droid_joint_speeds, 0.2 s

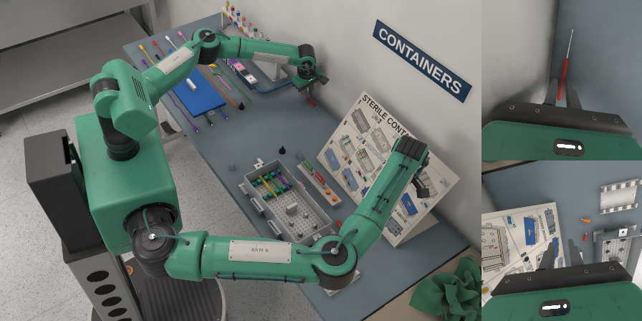R joints 96 29 -89 64 93 -96 -67, 745 -233 186, 0 0 -100, -98 -21 0, 27. L joints 89 37 -103 54 -88 68 -60, 801 398 30, 20 3 -98, -96 -20 -20, 18. Torso joints 607. Base. Camera 83 -794 1274, 21 60 -77, 94 -34 0

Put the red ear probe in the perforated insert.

[0.00, 0.00, 0.00, 0.00, 0.00, 0.00, 0.00, 0.76, -0.08, -0.03, 0.00, -0.04, -0.01, -0.07, -0.01, 0.84, 0.000, 0.000, 0.000, 0.00]
